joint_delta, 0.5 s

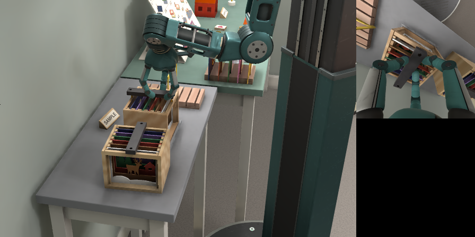R joints 24 0 108 -45 -111 -89, 307 -189 953, 2 -6 -100, 64 77 -4, 34, tips 0 -26 152, 21 12 152, -22 13 152. Torso joints 841. Base. Camera 897 1056 1673, -40 -76 -51, -89 46 0

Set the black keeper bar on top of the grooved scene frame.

R496488499505508533485t500507498i498495499m501496500 B500500500
